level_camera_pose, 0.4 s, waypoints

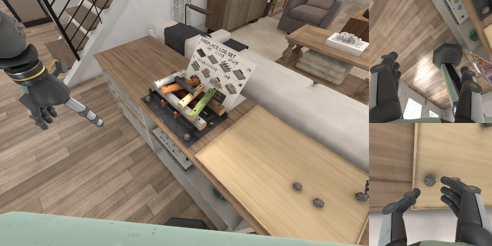R 741 652 147, -8 98 18, -81 -17 56, 42, tips 0 -31 145, 23 29 147, 0 29 146, -23 29 146. L -315 351 276, 0 100 0, 100 0 -8, 126, tips 0 76 145, 23 -74 147, 0 -74 147, -23 -74 147. Base. Camera 733, 0 80 61, 100 0 0
R685663287492598518419483556042t500500500i500500500m500500500r500500500 L421588319500600500600500492126t500500500i500500500m500500500r500500500 B500500500

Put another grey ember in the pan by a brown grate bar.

R685675288492598519419483556041t500501500m500499500
